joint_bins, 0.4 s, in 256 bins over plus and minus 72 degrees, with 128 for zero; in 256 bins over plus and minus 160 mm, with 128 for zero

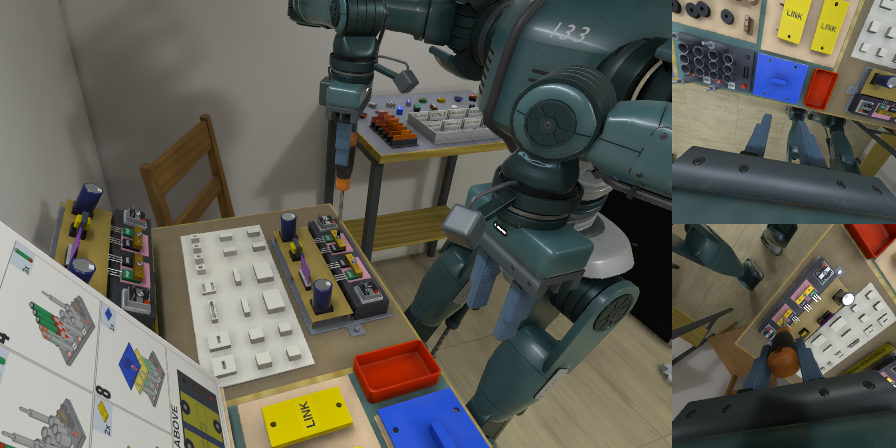R joints 93 35 -84 123 -84 96 123, 344 -97 222, 0 -1 -100, 57 82 -1, 32. L joints 95 73 -87 132 -84 95 -121, 328 275 216, 0 0 -100, 0 -100 0, 34. Torso joints 432. Base. Camera 609 520 534, -32 -76 -56, -94 35 6

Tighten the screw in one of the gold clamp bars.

126 128 131 128 128 130 64 46 128 128 128 128 128 128 128 80 128 128 128 128
